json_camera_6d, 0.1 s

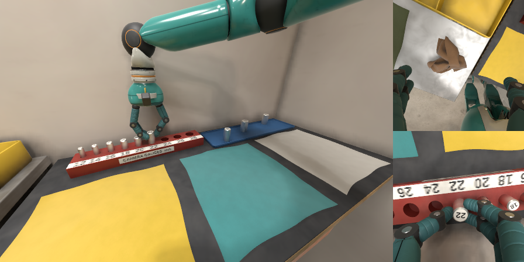R -138 6 402, -2 91 41, -93 14 -35, 12, tips 0 -15 144, 12 15 146, -12 14 146. L -384 -46 -57, 1 91 42, 70 -31 65, 126, tips 0 75 145, 12 -74 147, -12 -74 147. Base. Head -46 25. Camera 1077, 0 -91 -42
{"right": {"position": [-0.138, 0.006, 0.402], "rotation": [0.377, 0.392, -0.839, -0.926, 0.138, -0.352], "gripper": 0.012, "thumb": [0.000, -0.015, 0.144], "index": [0.012, 0.015, 0.146], "middle": [-0.012, 0.014, 0.146]}, "left": {"position": [-0.384, -0.046, -0.057], "rotation": [-0.718, -0.289, 0.633, 0.696, -0.306, 0.649], "gripper": 0.126, "thumb": [0.000, 0.075, 0.145], "index": [0.012, -0.074, 0.147], "middle": [-0.012, -0.074, 0.147]}, "base": [0.000, 0.000, 0.000], "head": [-0.801, 0.435]}

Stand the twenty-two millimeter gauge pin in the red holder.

{"right": {"position": [-0.138, 0.009, 0.404], "rotation": [0.377, 0.392, -0.839, -0.926, 0.137, -0.352], "gripper": 0.000, "thumb": [0.000, -0.005, 0.140], "index": [0.012, 0.007, 0.143], "middle": [-0.012, 0.006, 0.143]}, "left": {"position": [-0.384, -0.046, -0.057], "rotation": [-0.718, -0.289, 0.633, 0.696, -0.306, 0.649], "gripper": 0.126, "thumb": [0.000, 0.075, 0.145], "index": [0.012, -0.074, 0.147], "middle": [-0.012, -0.074, 0.147]}, "base": [0.000, 0.000, 0.000], "head": [-0.800, 0.435]}
